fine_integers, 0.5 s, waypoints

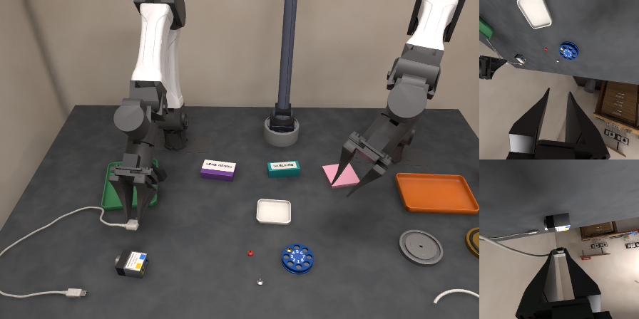R 413 -302 89, 85 -2 -53, 0 100 -4, 21. L 367 115 175, 48 -56 -68, 53 80 -29, 34. Camera 918 -33 725, -74 -7 -67, -9 100 0
41301,-30151,8888,-183,21291,-403,2057,36651,11495,17485,5556,23344,-6229,3352

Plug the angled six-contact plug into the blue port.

39965,-23661,10325,-7429,19026,2295,1104,36654,3532,17729,7186,23960,-9555,3375
